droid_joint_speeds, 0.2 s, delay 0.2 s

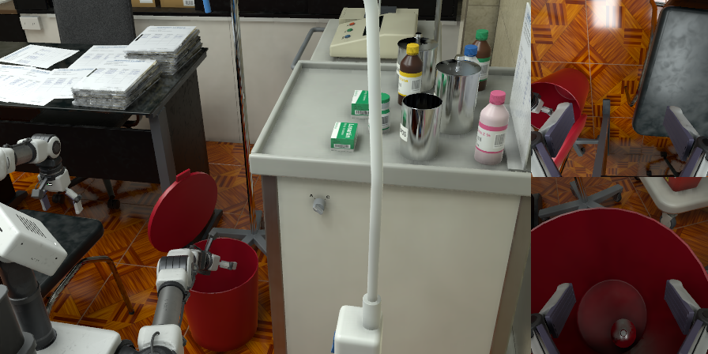R joints 89 -15 38 -79 -24 -82, 850 -122 348, 75 -20 -63, -26 -97 1, 96. L joints 155 0 84 0 -71 0, 564 248 733, 0 0 -100, 0 100 0, 96. Torso joints 183. Camera -710 -747 1740, 81 23 -53, 24 -97 -6

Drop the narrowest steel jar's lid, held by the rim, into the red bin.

[0.51, -0.10, 0.63, -0.17, 0.07, 0.38, 0.00, 0.00, 0.00, -0.01, 0.00, 0.00, 0.00, 0.00, -0.001]
